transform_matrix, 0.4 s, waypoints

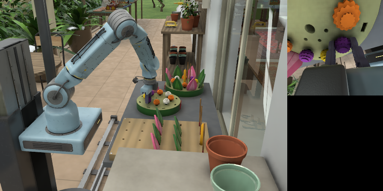R 431 271 32, -1 0 -100, -25 -97 0, 31. Base. Camera 576 -1049 629, -12 91 -40, 99 13 -1
matrix: 0.967 -0.253 -0.009 0.431 -0.253 -0.967 -0.001 0.271 -0.009 0.003 -1.000 0.032; gripper: 0.031
base: 0.000 0.000 0.000

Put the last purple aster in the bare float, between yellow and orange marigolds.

matrix: 0.969 -0.248 0.000 0.431 -0.248 -0.969 0.007 0.271 -0.002 -0.007 -1.000 0.032; gripper: 0.041
